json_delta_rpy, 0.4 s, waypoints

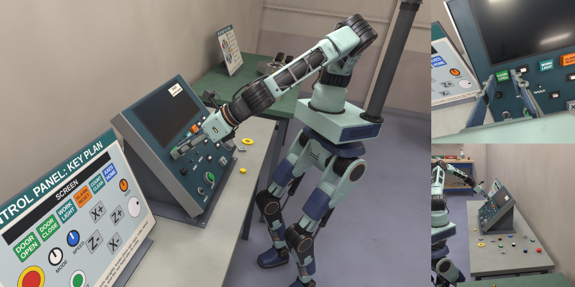R 702 158 1003, 54 -46 -70, -64 -77 1, 41. Base. Camera 991 962 1480, -39 -79 -47, -91 40 9

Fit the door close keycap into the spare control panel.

{"arm": {"position": {"x": -36.8, "y": -8.4, "z": 41.4}, "rotation": {"roll": 3.0, "pitch": 5.3, "yaw": 1.6}, "grip": 0.32}, "base": {"forward": 0.1, "left": 0.1, "turn_left": 0.0}}
